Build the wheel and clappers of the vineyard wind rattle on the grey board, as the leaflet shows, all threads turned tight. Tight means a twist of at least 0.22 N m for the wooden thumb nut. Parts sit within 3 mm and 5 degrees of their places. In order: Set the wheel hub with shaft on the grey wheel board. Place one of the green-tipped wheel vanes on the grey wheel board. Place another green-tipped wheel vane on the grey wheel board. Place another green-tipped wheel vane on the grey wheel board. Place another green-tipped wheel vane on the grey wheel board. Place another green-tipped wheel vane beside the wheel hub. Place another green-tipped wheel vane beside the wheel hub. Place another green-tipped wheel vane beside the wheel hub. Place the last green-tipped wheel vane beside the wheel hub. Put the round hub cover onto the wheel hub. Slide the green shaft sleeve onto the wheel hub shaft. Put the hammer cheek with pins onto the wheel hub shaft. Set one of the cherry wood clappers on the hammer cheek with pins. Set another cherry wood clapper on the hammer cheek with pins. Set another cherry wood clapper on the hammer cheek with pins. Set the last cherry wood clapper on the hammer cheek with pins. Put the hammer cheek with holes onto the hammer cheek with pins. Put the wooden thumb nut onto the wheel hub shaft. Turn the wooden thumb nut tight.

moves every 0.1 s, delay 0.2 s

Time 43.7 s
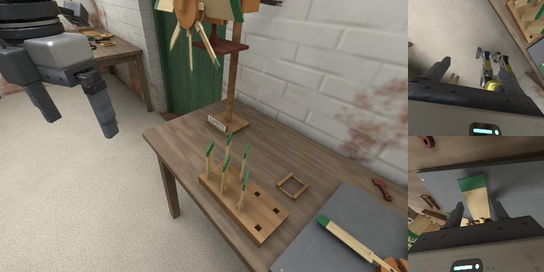C539 R640620301456587522555546430058e621539242 L450539314500600500594500466110e388490278

R498486499502497500500
R488488505505493501500
R477490510509488502506
R467490515513483502500
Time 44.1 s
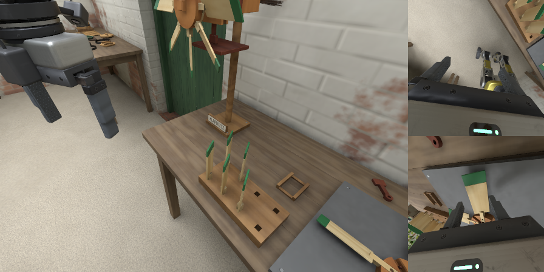C539 R642613299455586523556547432058e622535239 L450539314500600500594500466110e388490278

R459489519516480503500
R453488522519478503500
R451489522521477503500
R450489523522477503500
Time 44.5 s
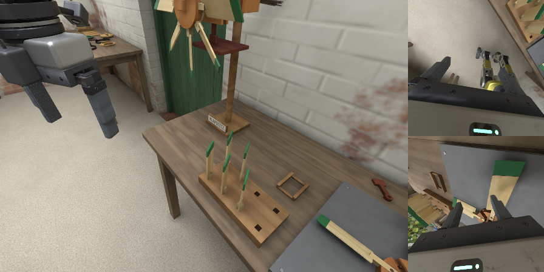C539 R628609306447580527568560457064e623533236 L450539314500600500594500466110e388490278

R450489524523478502500
R450490524525480502500
R450490523525481502500e496509510
R450490523526481502500e494509513
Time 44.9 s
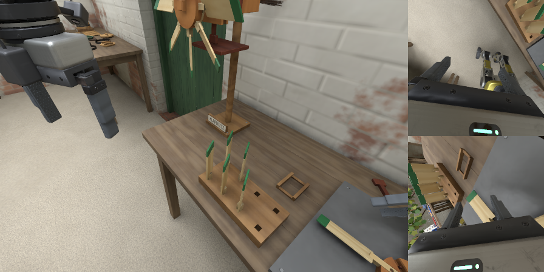C539 R606604316434568531573568505064e623535237 L450539314500600500594500466110e388490278

R450490524527482501500
R450492523527484501500
R450492523527486501500
R450492523527487500500
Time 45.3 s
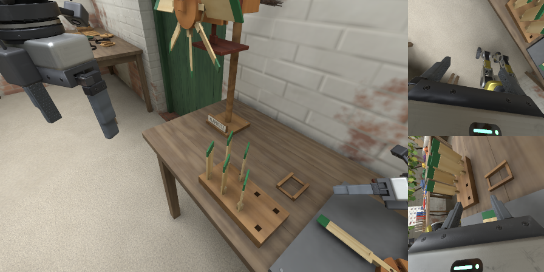C539 R586600326424556534565561546064e620540243 L450539314500600500594500466110e388490278

R449492523527488500500
R451494522526490500500
R455496521524492500500e482517519
R462497517519494500500
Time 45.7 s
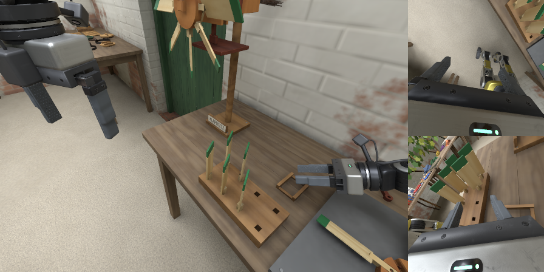C539 R561596337415538536549530582064e615549250 L450540314500600500594500466110e388490278

R469499513514495500500
R478501508509497500500
R486502505505499500500
R493501502
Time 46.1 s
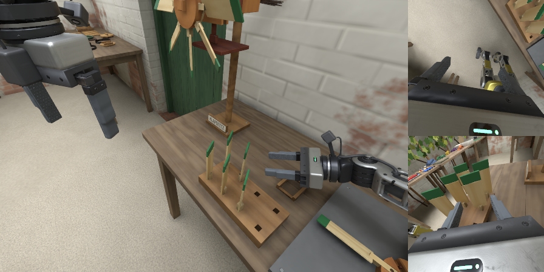C539 R545595345412528537541506591064e607556258 L450539314500600500594500466110e388490278

hold
hold
hold
hold
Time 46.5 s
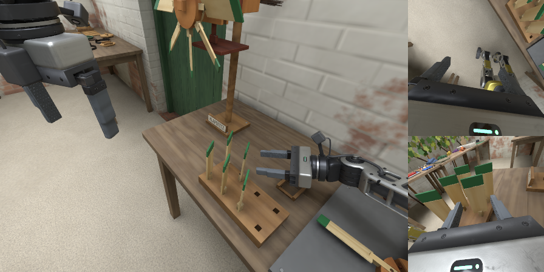C539 R539595347411526538539500592064e605558260 L450539314500600500594500466110e388490278

R493503503
R486505506500500499500
R484506507
R485505507
R487504506
